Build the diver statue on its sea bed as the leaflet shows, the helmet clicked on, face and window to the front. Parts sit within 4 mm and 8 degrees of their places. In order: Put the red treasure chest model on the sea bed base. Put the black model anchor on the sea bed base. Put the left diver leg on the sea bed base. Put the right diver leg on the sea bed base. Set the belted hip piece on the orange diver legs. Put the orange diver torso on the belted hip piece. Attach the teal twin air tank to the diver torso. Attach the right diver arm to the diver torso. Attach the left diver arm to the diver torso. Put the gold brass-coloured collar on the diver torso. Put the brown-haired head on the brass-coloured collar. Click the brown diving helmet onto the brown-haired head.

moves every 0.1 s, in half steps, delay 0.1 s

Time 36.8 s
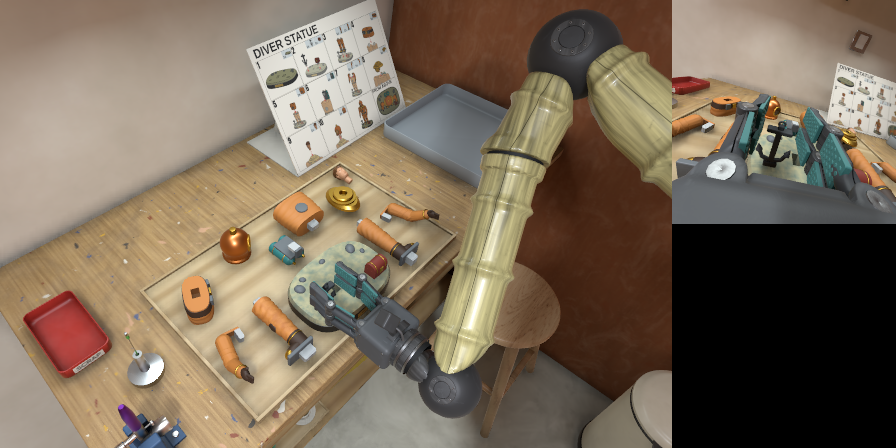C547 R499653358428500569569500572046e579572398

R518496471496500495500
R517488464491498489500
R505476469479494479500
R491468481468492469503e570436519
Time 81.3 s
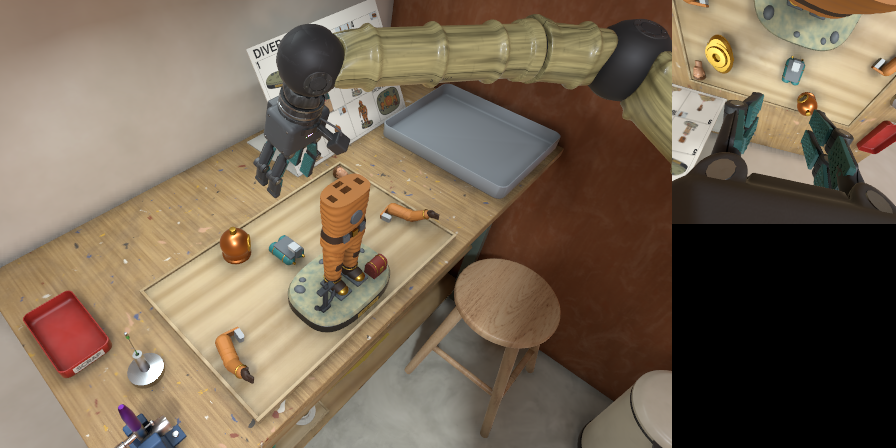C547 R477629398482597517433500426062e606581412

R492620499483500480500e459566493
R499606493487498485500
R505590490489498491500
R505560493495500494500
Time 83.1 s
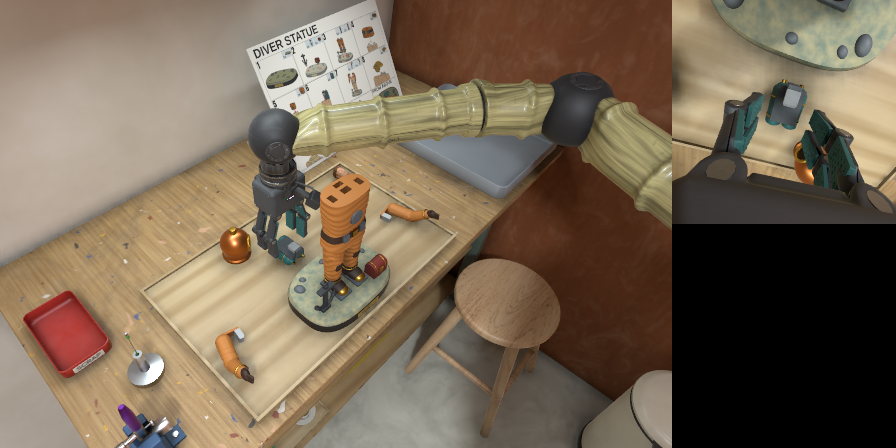C547 R475667398499600499433499426062e595600410

R502520499
R502512499
hold
hold
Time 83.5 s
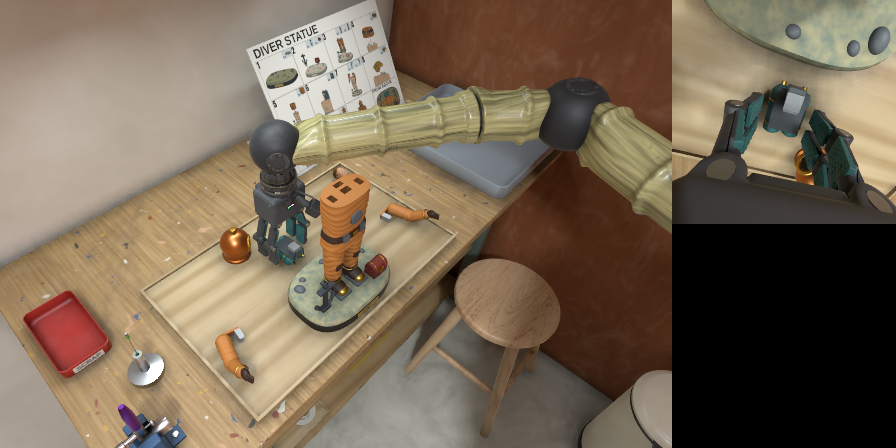C547 R475671398499600499433499426062e595602410

R500498500500500500460
R500500500500500500460
R500500500500500500460
R499500498500500500490
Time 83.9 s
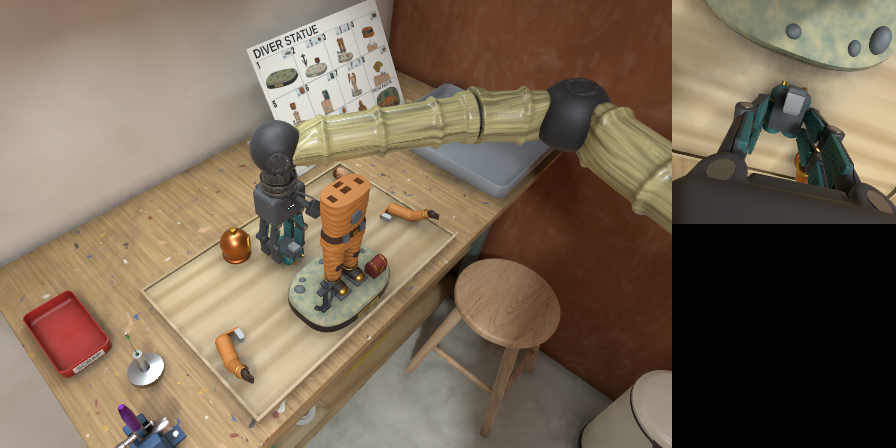C547 R475672398499600499433499426048e595602410

R499500498500500500490
R500500500500500500490
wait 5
R500494500
R498486501
R498476513
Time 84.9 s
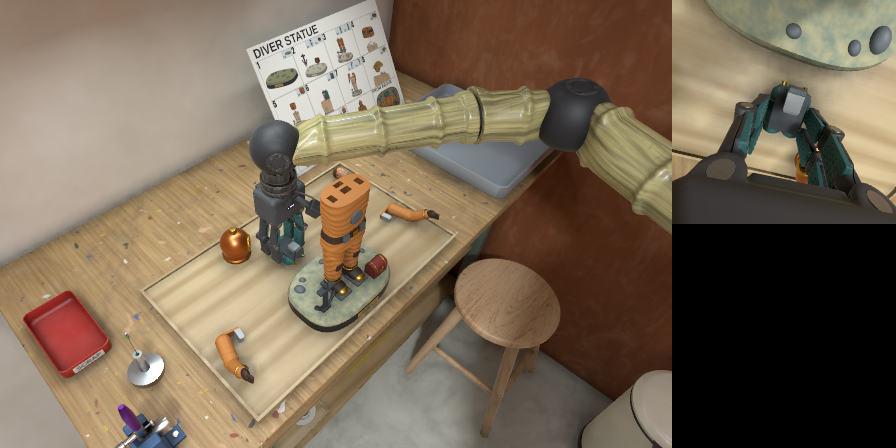C547 R475671398499600499433499426048e595602410

R494474527
R488482547e489498496
R484494561e485506495
R486510554
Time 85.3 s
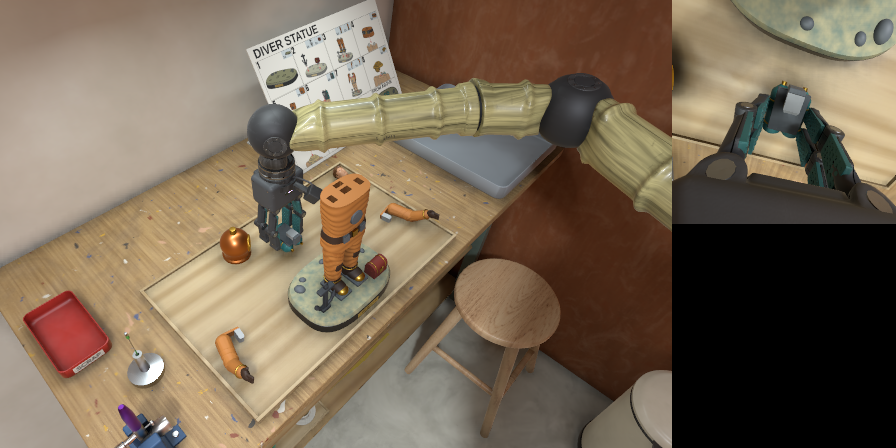C547 R474667404499600499433499426048e594600409

R490518540502500499500
R496518520
R498512507
hold
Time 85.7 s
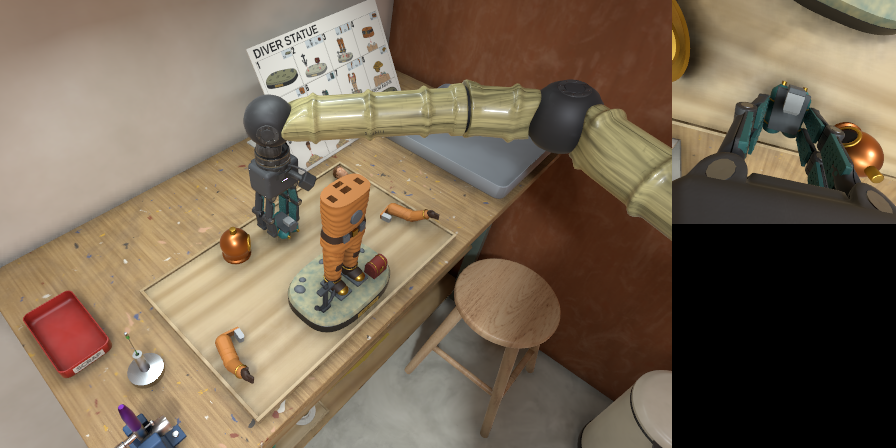C547 R471670413501600499433500426048e591602408

hold
hold
R499502498498500501500
R500506500
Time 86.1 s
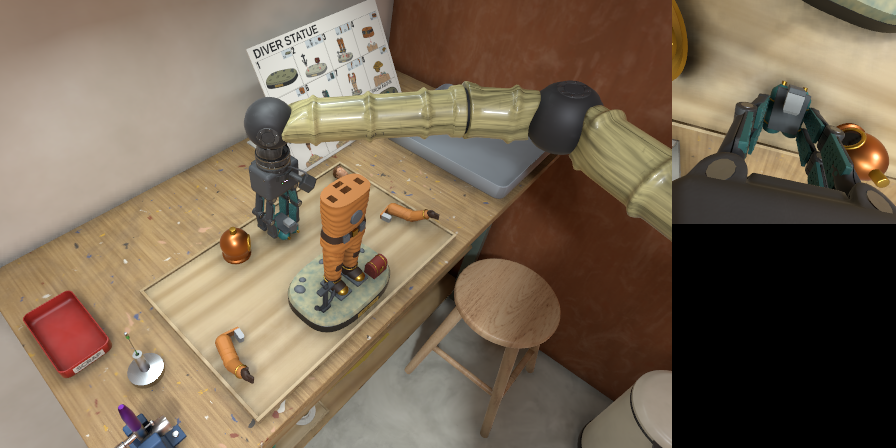C547 R471671413500600499433500426048e591603408

R500506500
R500502500
R500500500
hold
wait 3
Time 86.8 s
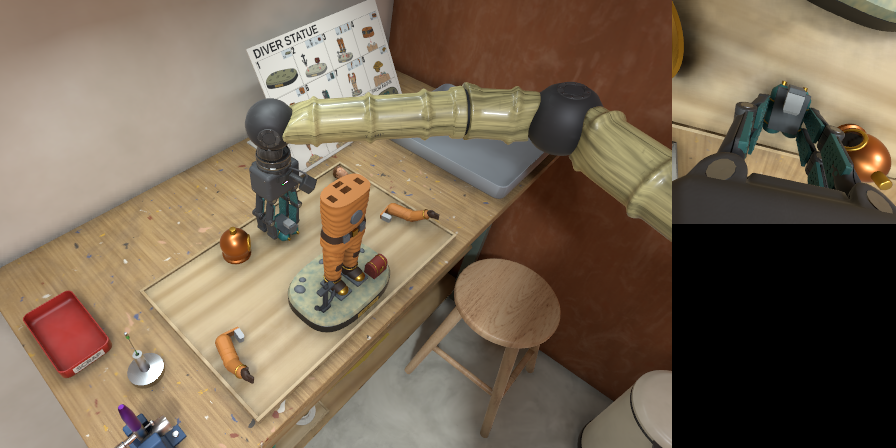C547 R471671413500600499433499426048e591603408

hold
R500500497500500500513
hold
hold
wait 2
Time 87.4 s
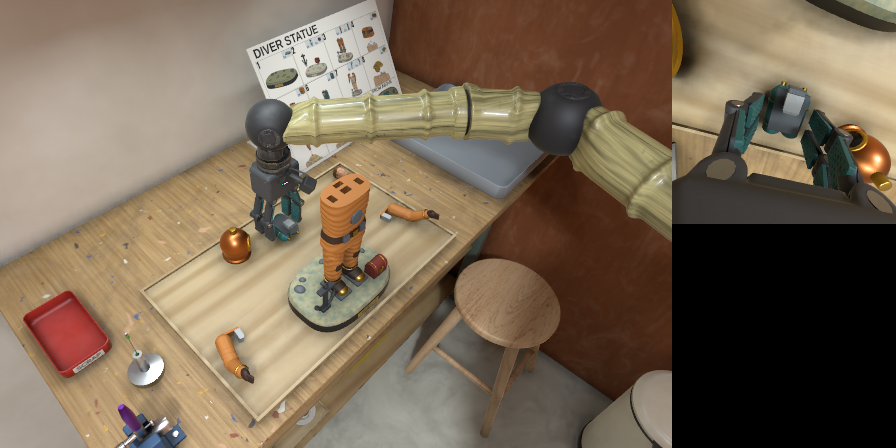C547 R471672413500600499433499426061e591603408

hold
R500488500
R498476501500504500500
R500462503500518500500
R501456502500532500495
R504454502500546500500
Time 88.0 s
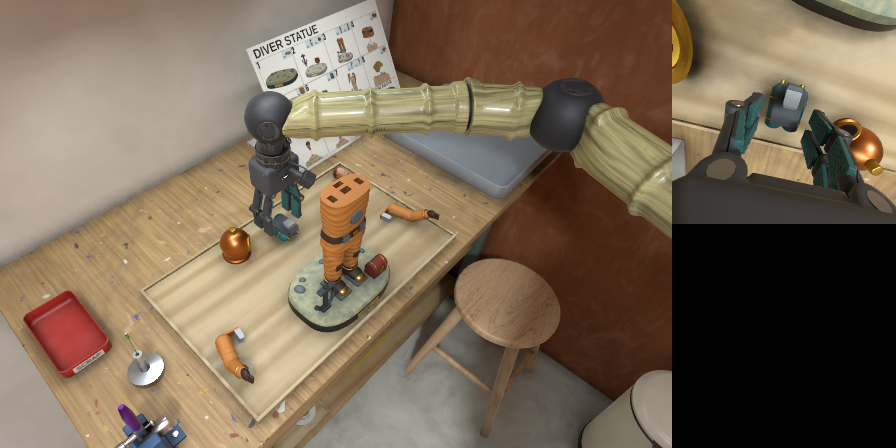C547 R471667413500600499429499430061e591601408

R506458500502558499494
R509464498502564499500
R509470495501564502495
R509474495501564502500e512492505
